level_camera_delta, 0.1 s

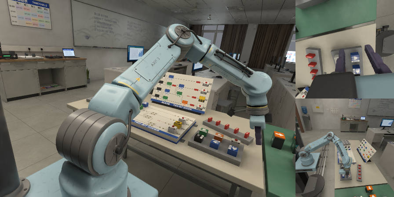R 443 291 529, 23 96 -16, -56 0 -83, 46. Base. Camera 415, 2 31 95, 100 -7 0

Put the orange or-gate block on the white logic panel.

R477506539505501507500
